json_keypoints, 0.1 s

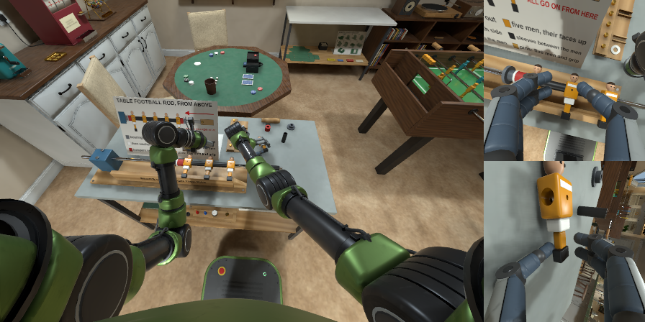R 703 -80 816, 36 -80 -49, 31 -39 87, 27, tips 0 -23 146, 12 21 147, -12 22 147. L 553 210 985, 48 9 -87, 15 -99 -2, 34, tips 0 26 145, 12 -25 146, -12 -25 146. Base. Camera 106 6 1543, 57 4 -82, 6 -100 0
{"right": {"points": [659.9, 15.1, 874.4, 695.2, -71.3, 795.5, 710.0, -89.6, 836.2], "thumb": [0.0, -22.5, 145.8], "index": [11.5, 21.4, 146.8], "middle": [-11.5, 21.8, 147.0]}, "left": {"points": [495.8, 198.9, 1090.2, 557.0, 183.2, 984.7, 549.1, 236.6, 986.0], "thumb": [0.0, 26.3, 144.9], "index": [11.5, -25.1, 146.5], "middle": [-11.5, -24.5, 146.3]}, "base": [0.0, 0.0, 0.000]}

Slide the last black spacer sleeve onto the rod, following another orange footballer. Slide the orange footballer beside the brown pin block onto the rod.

{"right": {"points": [659.2, 15.9, 874.4, 694.4, -70.3, 795.0, 709.5, -89.0, 836.6], "thumb": [0.0, -22.9, 145.7], "index": [11.5, 22.5, 146.8], "middle": [-11.5, 21.9, 146.7]}, "left": {"points": [495.8, 198.9, 1090.1, 557.1, 183.3, 984.5, 549.1, 236.8, 985.8], "thumb": [0.0, 26.3, 144.8], "index": [11.5, -25.2, 146.4], "middle": [-11.5, -24.2, 146.2]}, "base": [0.0, 0.2, 0.000]}
